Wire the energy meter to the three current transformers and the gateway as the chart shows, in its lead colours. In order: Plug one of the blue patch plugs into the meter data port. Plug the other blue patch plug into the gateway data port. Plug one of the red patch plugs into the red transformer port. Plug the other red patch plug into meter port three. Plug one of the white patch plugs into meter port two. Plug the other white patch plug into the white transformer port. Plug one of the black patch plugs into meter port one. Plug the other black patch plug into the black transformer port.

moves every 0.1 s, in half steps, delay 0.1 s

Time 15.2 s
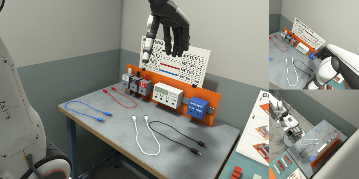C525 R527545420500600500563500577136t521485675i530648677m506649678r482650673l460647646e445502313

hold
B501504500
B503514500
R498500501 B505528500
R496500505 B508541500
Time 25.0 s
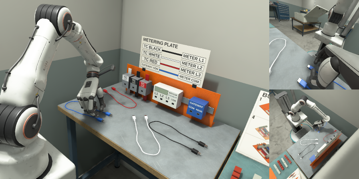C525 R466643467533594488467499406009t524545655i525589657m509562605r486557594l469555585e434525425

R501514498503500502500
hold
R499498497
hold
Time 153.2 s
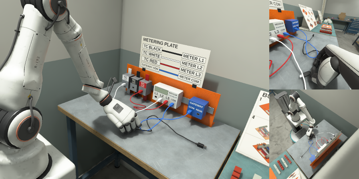C525 R509650457530588536578500437002t525550654i526585656m509562598r486557590l470557579e438509401

Rt499490499m500500506r500500503l500500502
Rt499493500l500500502
Rl500500502
Rt499498501
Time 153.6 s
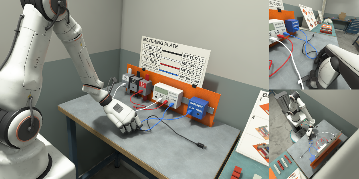C525 R509650458529588537578500437018t525538654i524592657m509561604r486557593l469557582e438509400

Rt499501500i500498499l501499502
Rt500506500i500496499m500500498r500500497l501499500
Rt500508499i501493498m500500495r500500496l501501497
Rt500506499i500496498r500500496l501501496
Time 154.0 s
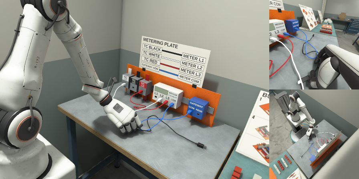C525 R509650458529588537578500437016t524539654i525591656m509561604r486557593l470556584e438509400

R499498497t500504499i500497499m500500495r500500496l501501496
R499492497t501505499i501497499m500500496r499500496l500501497
R498486499500502500500t500499502i499503502m500500506r499500505l500498505
R494482501500512500500m500500503r500500503l500500504
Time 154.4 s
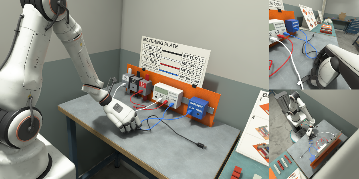C525 R509650458529588537578500437006t525546653i525585654m509562598r486557588l470558579e437509400

R492482505500522500500i499504502m500500503r500500503l500499502
R495486504500520500500m499501503r500500502l500499502
Rl500499502
hold
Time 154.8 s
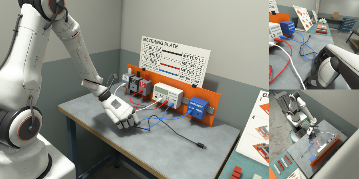C525 R508646458534588533570500428010t524544655i525589656m509561602r486557592l469556582e436509401

Rm500500501
hold
R498498499
hold
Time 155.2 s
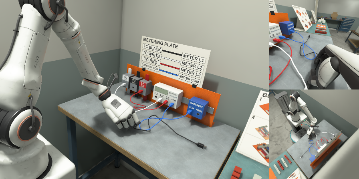C525 R508646458534588533569500428011t524543655i525590657m509562605r486557594l469556584e436509401

R499486497500504500500t500501500
R502472497500508500500
R502468497499518502500
R503470495498528503500
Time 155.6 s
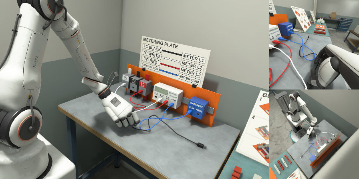C525 R508643458535588532567500426010t524544655i525590657m509562605r486557594l469556584e435508399

R501478496498534503500
R501486496498536503500
R502492497497536505500
R502492497497536505500
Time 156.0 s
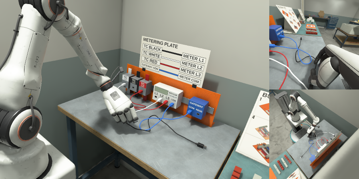C525 R508638456539590521547500412010t524544655i525590657m509562605r486557594l469556584e436510402

R502494497498536503500
R502496497498536503500
R502498497499536504500
R502496497499538504500
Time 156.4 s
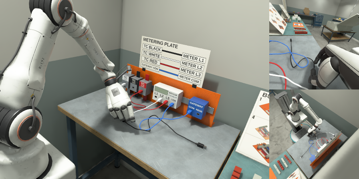C525 R508637455540591509521500402010t524544655i525590657m509562605r486557594l469556584e440514409

R502496497499536504500
R502498497501536506500
R502500497502536504500
R502500497501536503500
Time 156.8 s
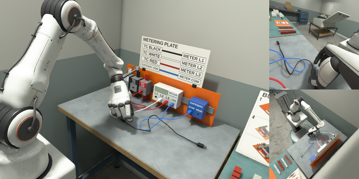C525 R509637455537593497493500400010t524544655i525590657m509562605r486557594l469556584e445519414

R502500497499536504500
R502500497501536506500
R502500497502536504500
R503500495502536504500
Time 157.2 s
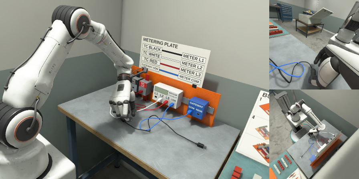C525 R509637454532594488465500406010t524544655i525590657m509562605r486557594l469556584e451525418

R503502495502536504500
R503502495503536502500
R502504497505536503500
R502504497505534503500
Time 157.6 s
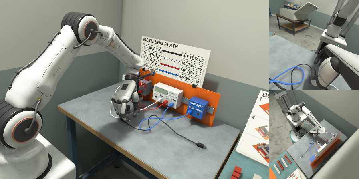C525 R509638453526595481440500420010t524544655i525590657m509562605r486557594l469556584e458529419

R503506495505536503500
R502510494505536503500
R504516493503534502500
R504524493503532502500
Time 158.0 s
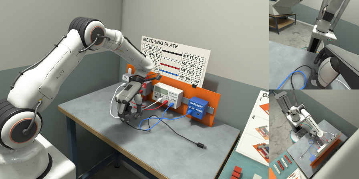C525 R509640452517596478421500439010t524544655i525590657m509562605r486557594l469556584e464533419

R503528495503524502500
R502528497503514502500
R499518497
hold
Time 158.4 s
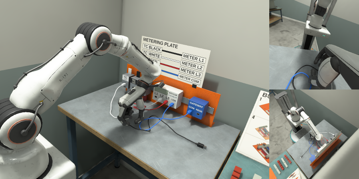C525 R509646452511596476411499455010t524544655i525590657m509562605r486557594l469556584e469537418

hold
hold
R501486498
R505470496
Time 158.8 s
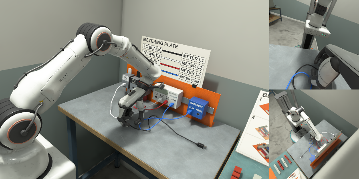C525 R509646452511597477411500455010t524544655i525590657m509562605r486557594l469556584e469536418

R517456492
R532450487498498499500
R554450483497494498500
R573454476497490498500
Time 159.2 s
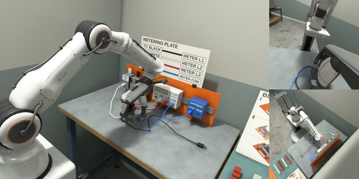C525 R513638450512597477411500454010t524544655i525590657m509562605r486557594l469556584e469534416

R585462469495486497500
R587472468493482496500
R592480469492480495500
R592490469492480495500
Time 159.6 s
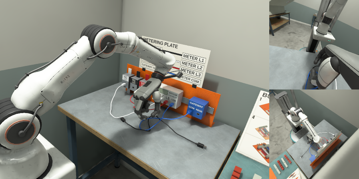C525 R531629445516596476416500445010t524544655i525590657m509562605r486557594l469556584e474538415

R593496467492478495500
R593500467493476493500
R596506467494476491500
R592512469494478491500
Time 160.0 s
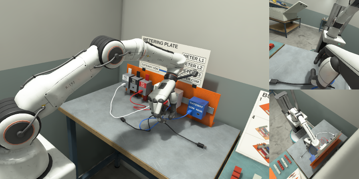C525 R552628438522594475426500433010t524544655i525590657m509562605r486557594l469556584e481547415

R591518471494480491500
R591526471495480492500
R588538471495482492500
R580548473497486493500
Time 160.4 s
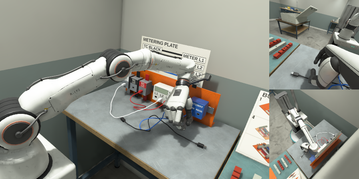C525 R572632431530592475437500423010t524544655i525590657m509562605r486557594l469556584e488559415

R560552482498490496500
R539548487498494496500
R519540496
R508530498
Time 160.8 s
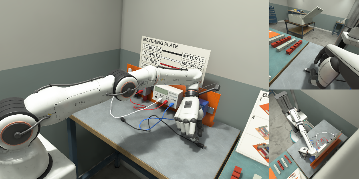C525 R586642427533591476442499419010t524544655i525590657m509562605r486557594l469556584e494577414

R502514501
R500504500501498498500
hold
hold
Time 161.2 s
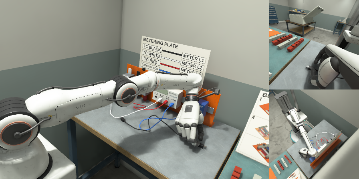C525 R587646427534591476443500418010t524544655i525590657m509562605r486557594l469556584e495581414

hold
hold
R496498499
R494498501
hold
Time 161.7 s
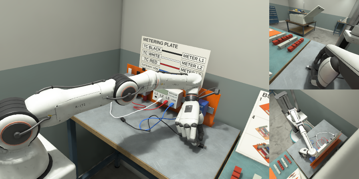C525 R587646427535591476443500418010t524544655i525590657m509562605r486557594l469556584e495580414

hold
hold
R501498498
R506500502
R503504502
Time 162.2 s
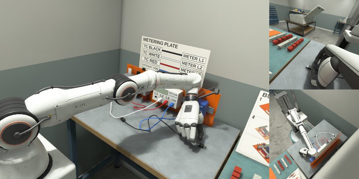C525 R587646427535591476443500418010t524544655i525590657m509562605r486557594l469556584e495581415

hold
hold
hold
R498498496
R500500493498498499500
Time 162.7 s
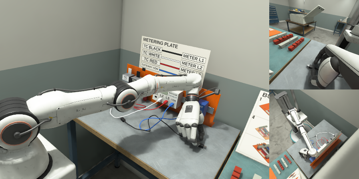C525 R588647428535591476443500418010t524544655i525590657m509562605r486557594l469556584e495587415

R498504489
R495508492499498497500
R495506497
R497508501
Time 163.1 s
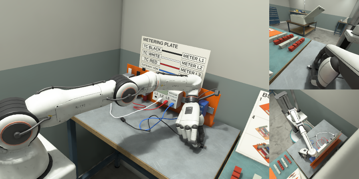C525 R588648426536590476444500417010t524544655i525590657m509562605r486557594l469556584e495580414

R498506499
R498506499
R498504499
R497506498
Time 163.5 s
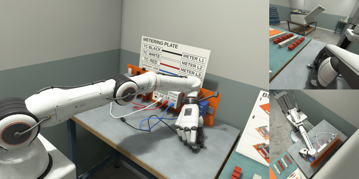C525 R588650426536590476444500417010t524544655i525590657m509562605r486557594l469556584e495580415

R497506498
R498504499
R498504499
R498498499i500499500
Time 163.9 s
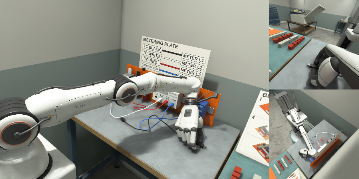C525 R588651426536590476444500417009t524545655i525590657m509562605r486557594l469556584e495581415

Rt500499500
R497498498
R497498498
hold
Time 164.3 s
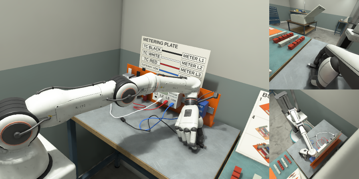C525 R588651426536590476444500417010t524544655i525589657m509562605r486557594l469556584e495581415

hold
hold
R497498498
R495496497
R494496494
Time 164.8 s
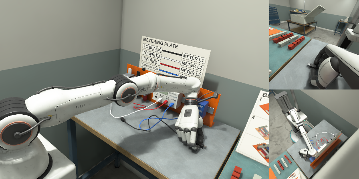C525 R588651426536590476444500417010t524544655i525589657m509562605r486557594l469556584e495581415

R494494494
R494492494
R494492491
R494490491
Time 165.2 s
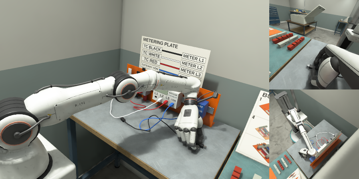C525 R587651425536590476444500417010t524544655i525589657m509562605r486557594l469556584e494576414

R494492491
R494492491
R494494491
R493494493
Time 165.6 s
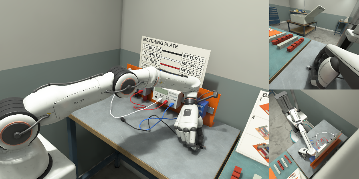C525 R586649424536590476444500417010t524544655i525589657m509562605r486557594l469556584e494571413

R493494493
hold
R498496496
hold
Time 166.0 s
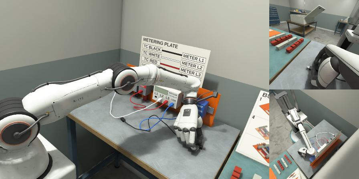C525 R586649423536590476444500417010t524544655i525589657m509562605r486557594l469556584e493568413

hold
hold
R501500503
R503502507
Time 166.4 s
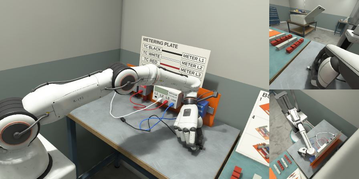C525 R586649422536590476444500417010t524544655i525589657m509562605r486557594l469556584e493568413

R502504508
R499506504
R498506499
R499506497
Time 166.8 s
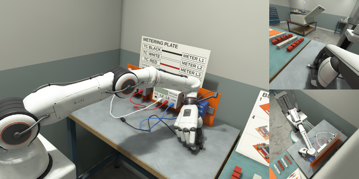C525 R586650424536590476444500417010t524544655i525589657m509562605r486557594l469556584e494572413

R498504499
R498504499
R498506499
R498506499
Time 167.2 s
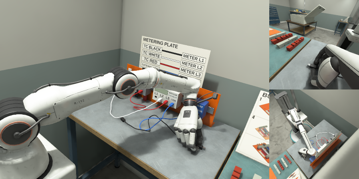C525 R586651424536590476444500417010t524544654i525589657m509562605r486557594l469556584e494573413

R498498499
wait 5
R499496502500498500500
R501494506
R502494508500498500500
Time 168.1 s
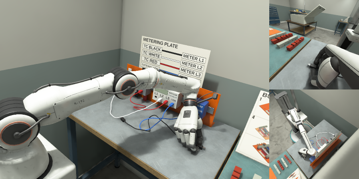C525 R587651424536590476444500417010t524544654i525589657m509562605r486557594l469556584e494573414

R502494508500496500500
R502492508
R503492507500496500500
R503494507
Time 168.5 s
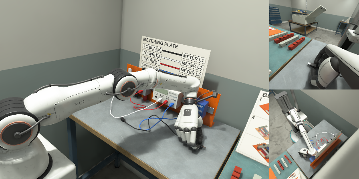C525 R587650426536590477446500416010t524544654i525589657m509562605r486557594l469556584e494575414

R501494506501496498500
R501494506
R501492506500498500500
R501496506500496500500
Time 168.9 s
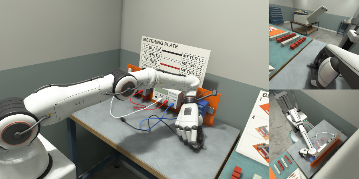C525 R588649428537590478448501414010t524544654i525589657m509562605r486557594l469556584e494575415

R501498506
R499496502
R498498499
hold
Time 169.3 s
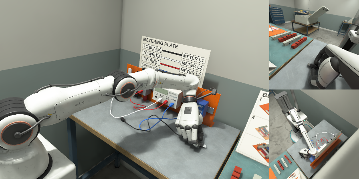C525 R589649429538590478450500413010t524544654i525589657m509562605r486557594l469556584e493577415

hold
hold
R499496502500498500500
R501494503
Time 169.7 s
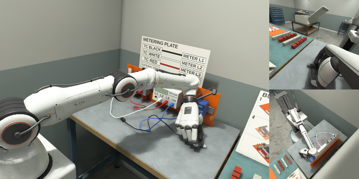C525 R589649429538590479450500413010t524544654i525589657m509562605r486557594l469556584e493576415

R502494504500498500500
R502494504500496500500
R499494504
R499496504500498500500
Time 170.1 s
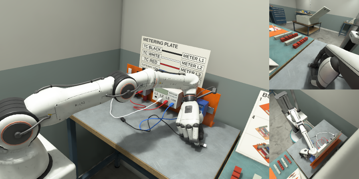C525 R590647430538590479452500412010t524544654i525589657m509562605r486557594l469556584e493578416

hold
hold
hold
Rt500497500i500503500
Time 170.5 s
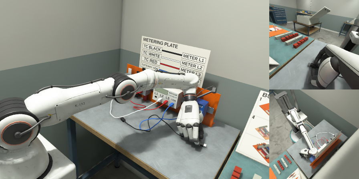C525 R590648431538590480453500412010t524544654i525589657m509562605r486557594l469556584e493579416

R497498493500502500500t499495500i499505500
R498498489500506500500
R497498486502508501500t500498500
R496500488502506501500
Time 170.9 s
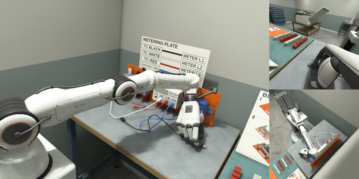C525 R590648429537590479449500414017t524539654i524594657m509562605r486557594l469556584e494581415

R495504492
R497508498
R498508499
R498508499
